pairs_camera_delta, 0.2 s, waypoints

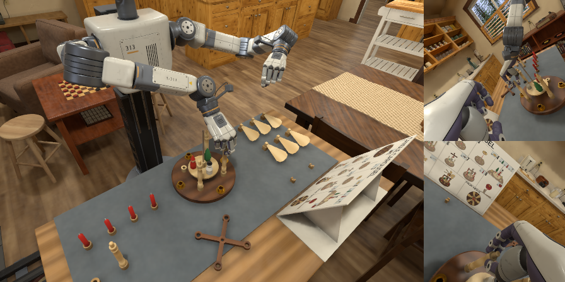R 48 27 822, 2 74 67, 61 52 -60, 9, tips 16 33 124, 24 57 126, 6 58 125, -10 43 56, -22 42 51. L 198 -200 896, -18 92 34, 37 -26 89, 18, tips 17 -24 107, 17 -70 108, 7 -44 74, -10 -40 66, -21 -39 59. Base. Camera 746, 2 -74 -68

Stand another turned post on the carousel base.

R: position x=+0 y=+6 z=+6 rotation rx=-0.5 ry=-0.1 rz=+0.1 grip=-9 thumb thumb_x=+0 thumb_y=+10 thumb_z=-3 index index_x=-2 index_y=-6 index_z=-3 middle middle_x=+1 middle_y=-5 middle_z=-2 ring ring_x=+0 ring_y=+0 ring_z=+0 little little_x=+1 little_y=-1 little_z=+1 | L: position x=+0 y=+0 z=+0 grip=+1 thumb thumb_x=+0 thumb_y=+0 thumb_z=+0 index index_x=-1 index_y=+0 index_z=-1 middle middle_x=+0 middle_y=+0 middle_z=-1 ring ring_x=+0 ring_y=+0 ring_z=+0 little little_x=+0 little_y=+0 little_z=+0 | base forward=+0 left=-1 turn_left=+0.0
